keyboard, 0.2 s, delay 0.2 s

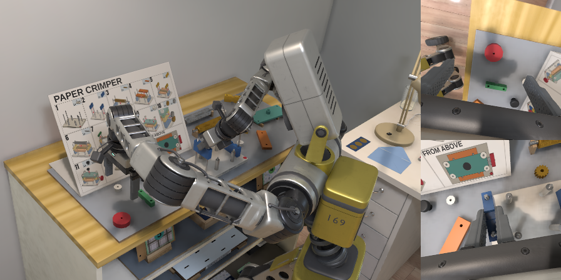R 72 900 1287, -43 79 44, 72 1 69, 15. L -153 847 1003, 0 100 0, -67 0 74, 110. Base. Camera 1016, 6 56 82, 99 -10 0

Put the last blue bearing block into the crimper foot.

R> f18 w1 x15
